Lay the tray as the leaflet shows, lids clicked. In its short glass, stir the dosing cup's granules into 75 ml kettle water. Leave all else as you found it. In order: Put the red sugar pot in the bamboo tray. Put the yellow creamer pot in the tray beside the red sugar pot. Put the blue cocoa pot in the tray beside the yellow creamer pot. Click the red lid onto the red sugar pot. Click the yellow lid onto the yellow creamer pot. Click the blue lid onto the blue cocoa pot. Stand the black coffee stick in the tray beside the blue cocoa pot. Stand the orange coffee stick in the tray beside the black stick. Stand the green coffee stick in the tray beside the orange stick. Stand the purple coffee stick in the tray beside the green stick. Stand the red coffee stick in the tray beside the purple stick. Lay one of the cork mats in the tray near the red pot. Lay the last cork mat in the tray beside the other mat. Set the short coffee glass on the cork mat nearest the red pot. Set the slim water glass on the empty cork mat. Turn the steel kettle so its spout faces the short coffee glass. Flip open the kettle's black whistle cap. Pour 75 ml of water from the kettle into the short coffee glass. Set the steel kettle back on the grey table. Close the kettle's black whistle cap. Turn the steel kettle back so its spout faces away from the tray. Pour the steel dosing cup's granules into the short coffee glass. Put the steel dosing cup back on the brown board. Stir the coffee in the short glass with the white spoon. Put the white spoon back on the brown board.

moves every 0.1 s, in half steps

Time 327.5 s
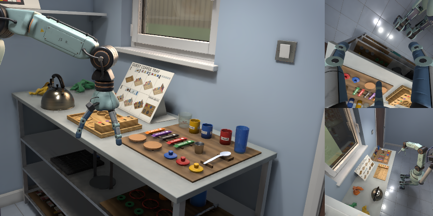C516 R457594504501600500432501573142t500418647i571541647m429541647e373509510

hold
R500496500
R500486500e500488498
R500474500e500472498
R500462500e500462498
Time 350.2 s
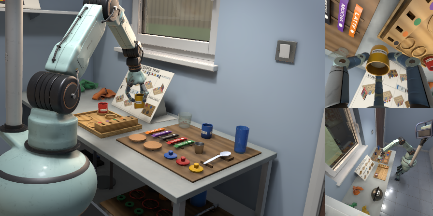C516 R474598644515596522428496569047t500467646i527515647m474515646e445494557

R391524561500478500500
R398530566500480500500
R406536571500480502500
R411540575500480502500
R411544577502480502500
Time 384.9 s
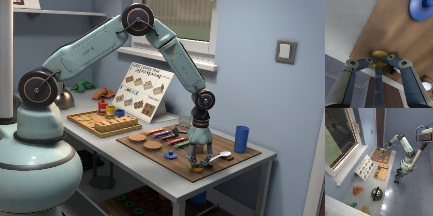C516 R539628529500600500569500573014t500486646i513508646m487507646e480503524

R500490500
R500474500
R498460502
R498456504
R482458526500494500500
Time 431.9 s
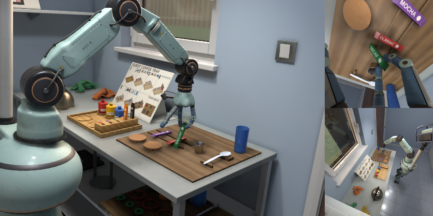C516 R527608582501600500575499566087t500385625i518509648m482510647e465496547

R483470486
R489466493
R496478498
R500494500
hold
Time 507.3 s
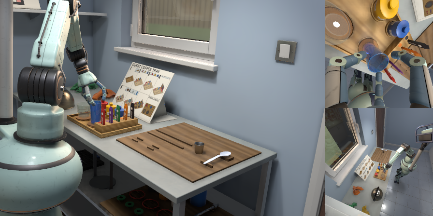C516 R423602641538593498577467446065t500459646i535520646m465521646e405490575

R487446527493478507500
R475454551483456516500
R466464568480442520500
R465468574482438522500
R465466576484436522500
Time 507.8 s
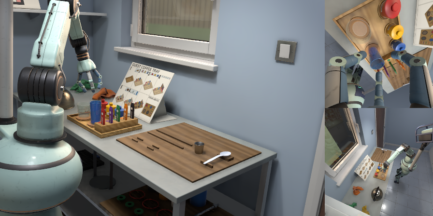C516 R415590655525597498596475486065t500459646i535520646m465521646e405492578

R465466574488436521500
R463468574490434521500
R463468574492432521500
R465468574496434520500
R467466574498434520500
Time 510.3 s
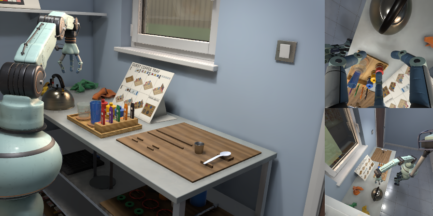C516 R375578702500600500575500566066t500459646i535520646m465521646e380517614

B493537501
B493536501
B494534501
B494533500
B495531500
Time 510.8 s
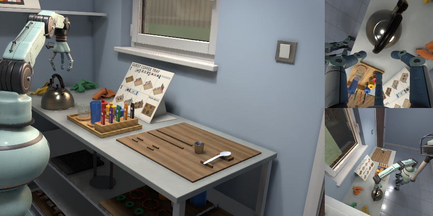C516 R360578714500600500575500566066t500459646i535520646m465521646e364517626

B495528500
B495524501
B496520501
B497516500
B498512500
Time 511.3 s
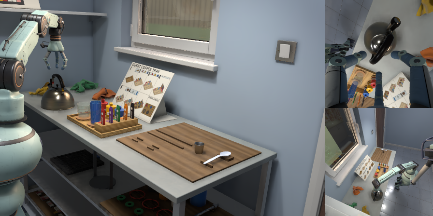C516 R350578721500600500575500566066t500459646i535520646m465521646e354517634

B499507500
hold
hold
hold
hold
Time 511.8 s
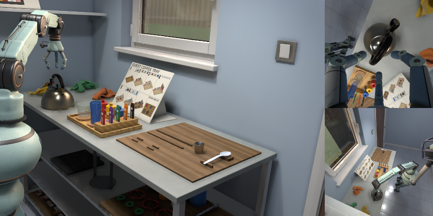C516 R349577722500600500575500566066t500459646i535520646m465521646e353517635

hold
R501532506500502500500
R503562510500504500500
R503564508
R500548502
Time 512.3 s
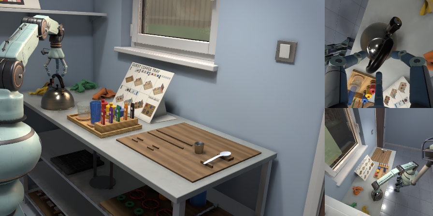C516 R350589723500600500576500565066t500459646i535520646m465521646e353521637

R498524500
R500508500
R500502500
hold
Rt500510500
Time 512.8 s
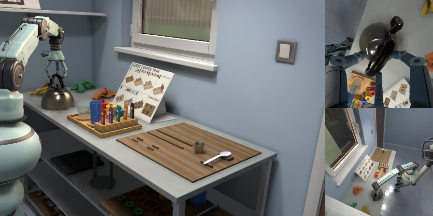C516 R350591723500600500576500565065t500459646i535520646m465521646e353521637

Rt500510503
Rt500510503
Rt500513501
Rt500516498
Rt500516497
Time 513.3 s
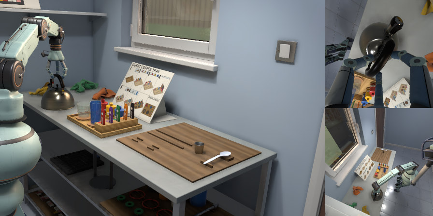C516 R350591723500600500576500565051t500481648i535520646m465521646e353521637

Rt500510498
hold
Rt500505499
Rt500507498
Rt500509498
Rt500510497
hold
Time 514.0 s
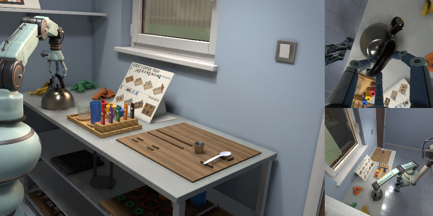C516 R349591723500600500576500565046t500489647i535522646m465522646e353521637

Rt500508495
R502500502500498500500t500507495
R502500502500492500500t500505494
R502498502500486500500t500503495
R502498500500478500500
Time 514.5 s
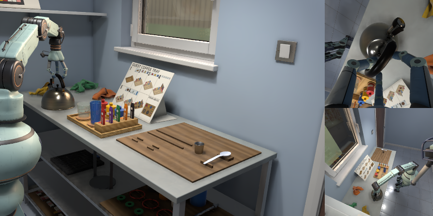C516 R350591723500600500571500570047t500488645i535523646m464521646e353521637

R500496500500470500500
R500496500500462500500
R500496498500454500500t500502503
R500496498500446502500t500508502
R500498498500440502500t500511500
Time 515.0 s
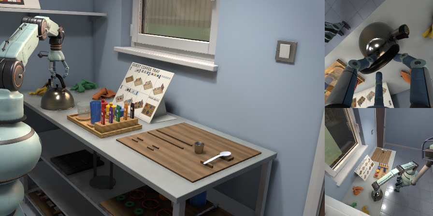C516 R350591723500600500542500591050t500485649i532528646m464521646e353521637

R500500498500436500500t500514497
R500498500500434500500t500517492
R500498500500432500500t500517489
R500498500500434500500
R500498498500432500500t500498498
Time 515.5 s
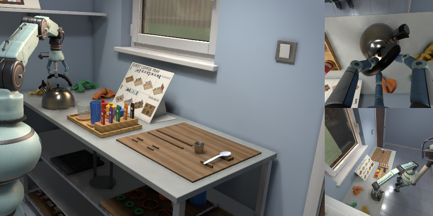C516 R350591723500600501484500599047t500492646i532532646m464521646e353520636

R500498498498432500500t500493499
R502498498498434500500t500491500
R502498500500434500500t500498498
R502498500500434500500t500507498
R502498500500434500500t500517496
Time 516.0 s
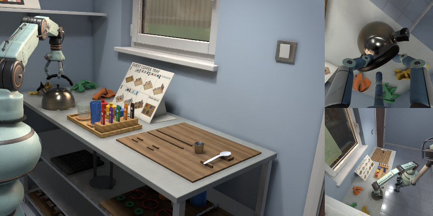C516 R350591723500600500431500572054t500477648i530528646m464521646e353521637

R500498500498434500500
R500500500498432500500
R498500500500432500500t500512496
R500498498500432500500t500515495
R500498498500436500500t500519493
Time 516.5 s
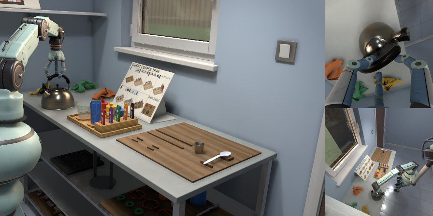C516 R350591723500600500401500514051t500486648i531533646m464521646e353521637

R500498500500438500500t500521490
R500498500500440500500t500520488
R500498500500446500500t500517488
R502498500500454500500
R502496500502464500500
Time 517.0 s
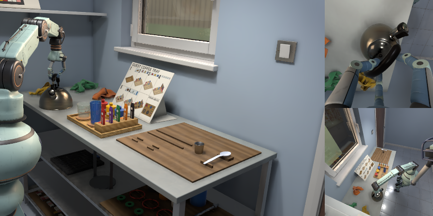C516 R350591723500600499406499467047t500495644i535533646m465521646e353522637

R502496500502472500500
R500496500502482500500
R500496502502488500500t500491504
Rt500484506
Rt500480507
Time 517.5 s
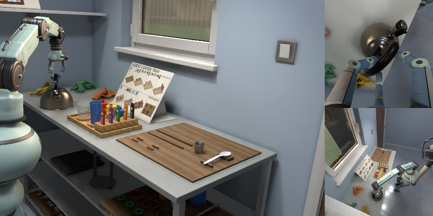C516 R350591723499600500410500456053t500484648i537527647m464521646e353522637

R502500500t500489504
Rt500504499
Rt500511497
Rt500498497
Rt500491497
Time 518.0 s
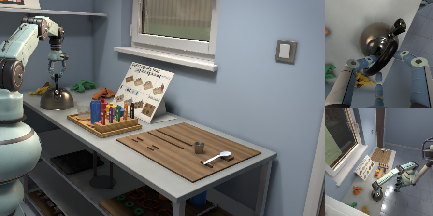C516 R350591723500600500410500456053t500483648i537525647m464521646e353521637

Rt500489498
Rt500485500
Rt500484500
hold
hold
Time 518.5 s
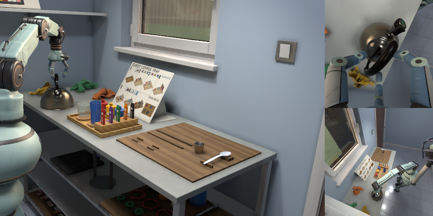C516 R350591723500600500410500456068t500460647i537525647m464521646e353521637

hold
hold
hold
R502480500
R502458500
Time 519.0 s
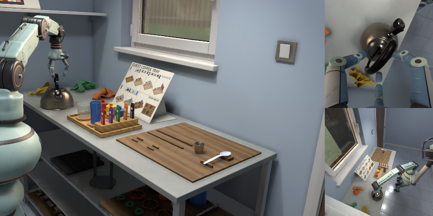C516 R350589723500600500410500456068t500459646i537524647m464521646e353521637

R500448500
R498452500
R498472500
R500490500
hold
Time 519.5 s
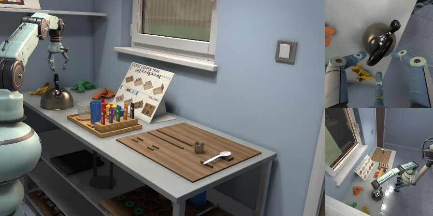C516 R350579723500600500410500456066t500459646i535521646m464521646e353520636

hold
R509506471500480500500t500501500i499499500m501499500
R520510440500460500500t500500501i500500501m500499500
R525512421500450500500t500500501i501500500
R523520423500448500500t500499500i501500500
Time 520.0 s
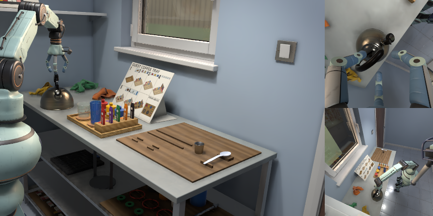C516 R354582711500600501427500431066t500459647i536520647m465520646e356504627

R517542446498462500500t500500499
R509568473498484500500
R503574492
R498560502
R497542508
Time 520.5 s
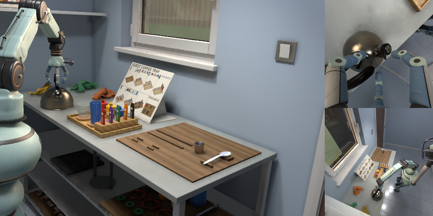C516 R356598706500600500436500423066t500459646i536520647m465520646e357501625

R495530511
R493510515
R492492519
R492488523
R492492523
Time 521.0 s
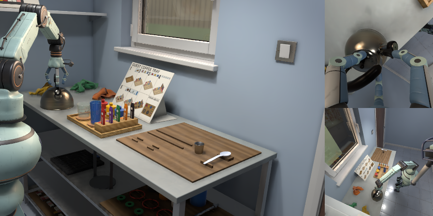C516 R354599710500600500436500423067t500459646i537521647m465520646e356506629

R492498521i498499499
R494500519i499500500
R494502519
R494504517
R495504513
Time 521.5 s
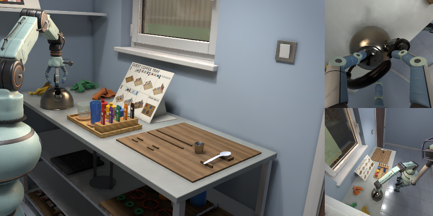C516 R352599715500600500436500423067t500459646i536521647m465520646e355512632

R499504506i499499500
R502496498
R503484490
R505462485
R505444485
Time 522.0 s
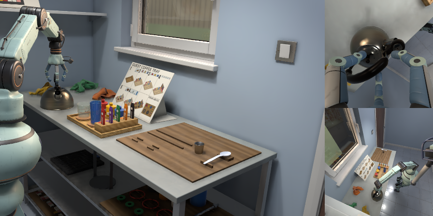C516 R352595714500600500436500423066t500459646i536520647m465520646e355509631

R503452492
R502480498
hold
R500502500
hold
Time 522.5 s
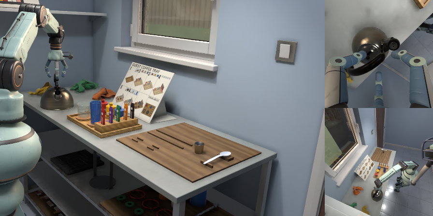C516 R353589713500600500436500423066t500459646i535520647m465520646e356506629

Rt500497500i502502500m498502500
R498500500505510506500t500491500i508505500m492505500
R496498502511524511500
R498496500515532515500
R498494498516532517500
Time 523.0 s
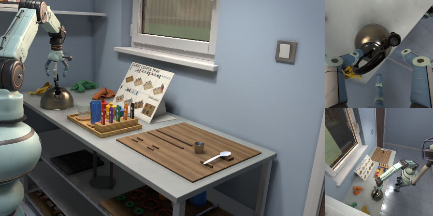C516 R352588713492599509423500436083t500450646i543525647m457525646e357502625

R496492498516532519500
R494490499514532517500
R496488496514534517500
R495488494514534517500
R495486492514534517500
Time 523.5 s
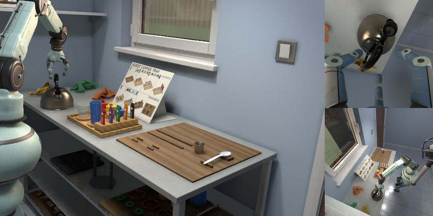C516 R350585713482595527408493462084t500450646i543525646m457525646e360493617

R493484493513534515500
R493484493511534515500
R495482492512534517500
R495482492514534517500
R495480490513534515500
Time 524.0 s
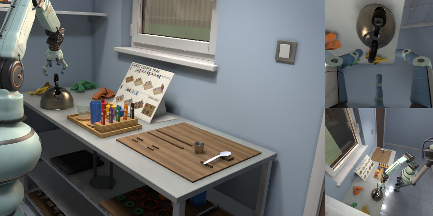C516 R349580711479587545402481492084t500450646i543525646m457525646e361485608

R493480489511534515500
R493478491512532517500
R493478491514532517500
R493478489513534515500
R493476489513534515500
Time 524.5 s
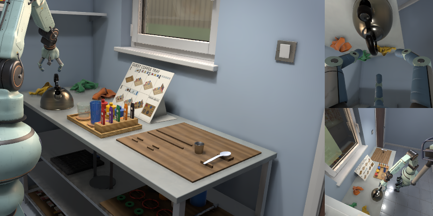C516 R347574709484578561408466520084t500450646i543525646m457525646e359478599

R493476489514532517500
R493474489514532517500
R493476489514532517500
R493476489514534517500
R493476489516532517500
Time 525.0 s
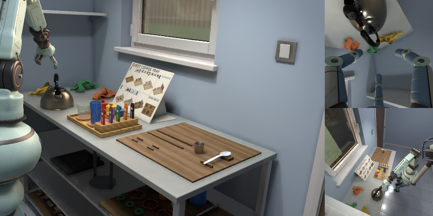C516 R346567706493567574425448540084t500450646i543525646m457525646e357474591

R493476491516532517500
R491476491516532517500
R491480491516532517500
R491482493516532517500
R491484495516532517500
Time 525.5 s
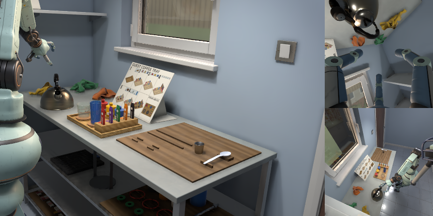C516 R344561704508555583449430550084t500450646i543525646m457525646e354472586

R492488497516530517500
R490490499518532516500
R490494501518532516500
R490498503517532514500
R491504507515532515500
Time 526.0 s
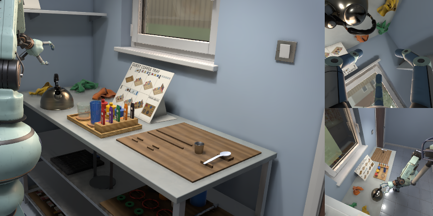C516 R342559704526543586476416549084t500450646i543525646m457525646e349473589

R489508511517534514500
R489514513517534512500
R490522517517534510500
R490526519519534508500
R490532523521534508500
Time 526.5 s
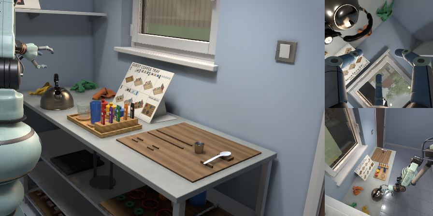C516 R340563708549533581501407538084t500450646i543525646m457525646e339481601

R491536527521532508500
R491540529521532508500
R491544529521532508500
R491548531523532506500
R491548533523532506500
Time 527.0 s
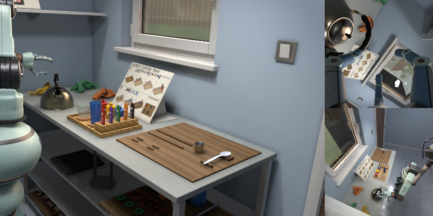C516 R338575716570522568516403515084t500450646i543525646m457525646e326499617

R491548533525530508500
R493546531525528508500
R493546531527528507500
R493546531527526507500
R496532520518516504500
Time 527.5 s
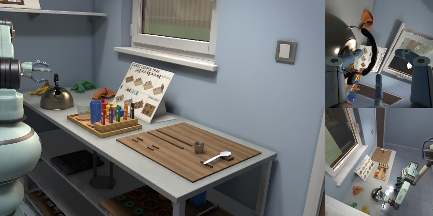C516 R336587724585514551524404487084t500450646i543525646m457525646e318524630

R499514508508506503500
hold
R500498498500500500500
R500500500
hold
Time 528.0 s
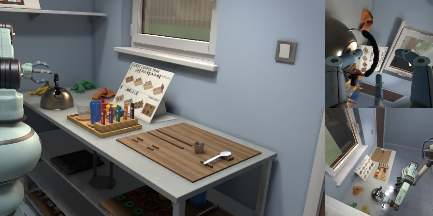C516 R336588724585514550524404485084t500450646i543525646m457525646e317528631

R499510508510506503500
R498524518523516508500
R494536525529520511500
R495538527529522513500
R498526516521514510500
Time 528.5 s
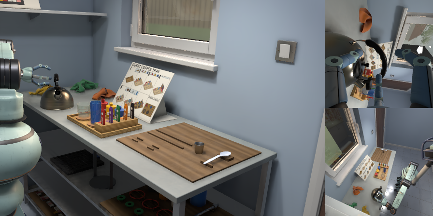C516 R335595729591512539529412461084t500450646i543525646m457525646e314547635

hold
R500498500502500500500
hold
hold
hold
hold
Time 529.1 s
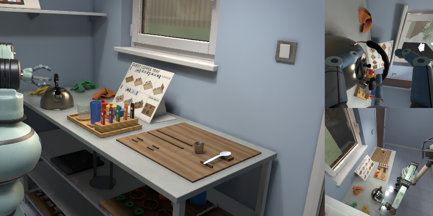C516 R336596729591512539529413459084t500450646i543525646m457525646e314551635

R519502508
R538502514500502500500
R544504518
R542504516
R533506513
